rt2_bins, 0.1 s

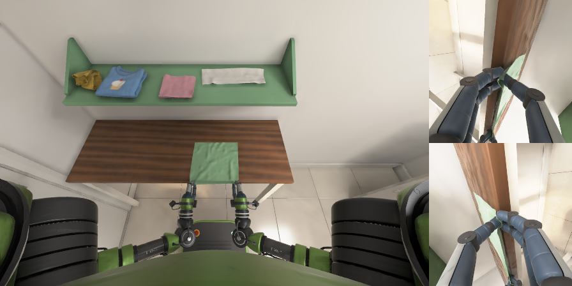R 348 -112 807, 88 5 -46, -47 7 -88, 0, tips 0 -6 147, 12 2 146, -12 6 148. L 346 115 806, 89 -6 -46, 46 7 88, 0, tips 0 7 146, 12 -3 147, -12 -3 147. Base. Camera 98 0 1617, 52 0 -85, 0 -100 0

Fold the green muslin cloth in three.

0 128 128 128 128 129 128 255 128 128 128 128 128 128 128 128 128 128 128 129 128 130 128 255 128 128 128 128 128 128 128 128 128 128 128 128
